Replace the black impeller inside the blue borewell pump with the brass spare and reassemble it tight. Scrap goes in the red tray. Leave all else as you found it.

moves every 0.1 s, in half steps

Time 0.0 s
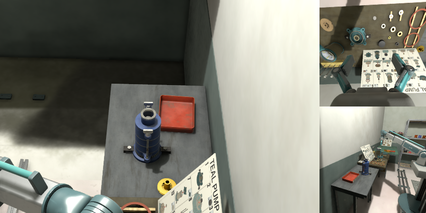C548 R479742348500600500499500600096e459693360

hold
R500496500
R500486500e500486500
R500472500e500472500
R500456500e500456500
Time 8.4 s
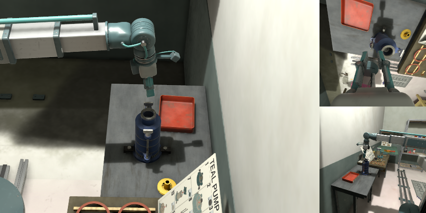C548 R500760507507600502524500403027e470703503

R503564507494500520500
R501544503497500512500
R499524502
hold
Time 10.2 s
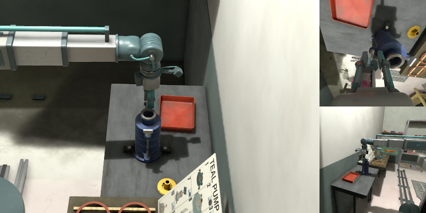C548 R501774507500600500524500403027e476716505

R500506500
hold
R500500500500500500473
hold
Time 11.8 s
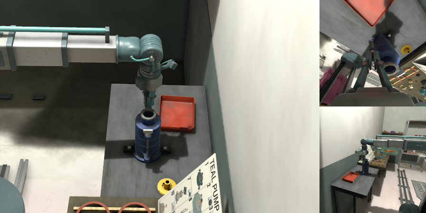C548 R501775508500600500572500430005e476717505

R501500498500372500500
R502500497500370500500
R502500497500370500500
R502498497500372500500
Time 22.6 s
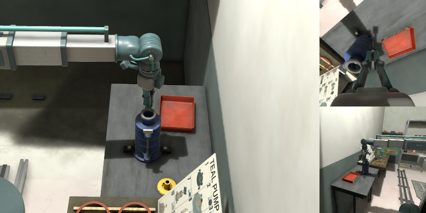C548 R500774507500600500538500592005e476716505

R504498498500370500500
R504498498500370500500
R504498498500372500500
R504498498500372500500
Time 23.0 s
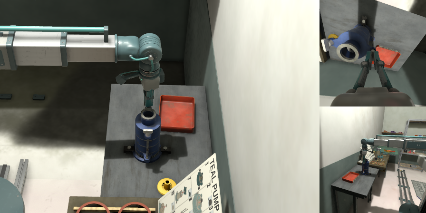C548 R500774507500600500471500596005e475716505

R504498498500372500500
R504498498500370500500
R504498498500370500500
R504498498500370500500
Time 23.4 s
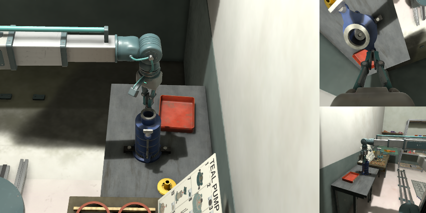C548 R500774507500600500408500539005e475716505

R504496498500372500500
R503496499500372500500
R503496499500372500500
R503494499500370500500
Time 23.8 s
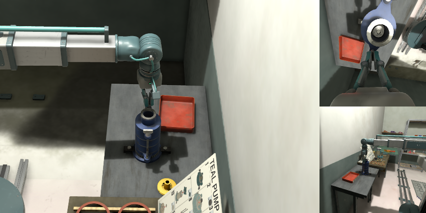C548 R500774507500600500407500463005e476716505

R501494498500370500500
R501492498500372500500
R501492498500380500500
R501490498500394500500
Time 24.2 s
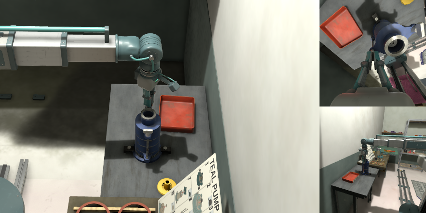C548 R501774507500600500459500409005e476716505

R501490498500422500500
R501490498500456500500
hold
R501490498500494500500
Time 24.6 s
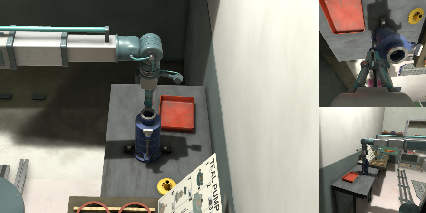C548 R501774507500600500492500400005e476716505

hold
hold
R501490498500500500520
hold
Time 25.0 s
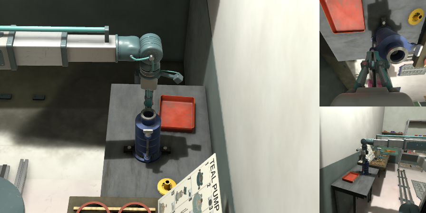C548 R501774507500600500493500400005e476716505

hold
hold
hold
hold
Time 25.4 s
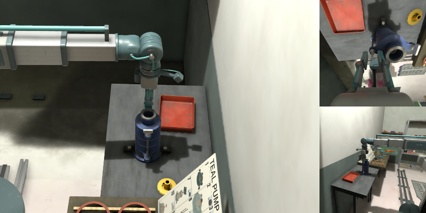C548 R501772507500600500493500400026e476715505

R500498500500504500500
R500490500500512500500
R500484500500522500500
R500480500500534500500
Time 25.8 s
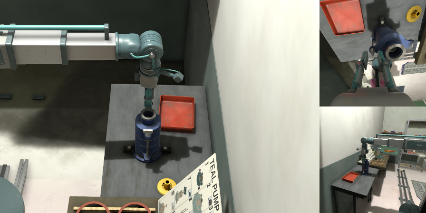C548 R501771507500600500484500401026e476714505

R500482500500558500500
R500490500500588500500
R500496500500612500500
R500500500500624500500
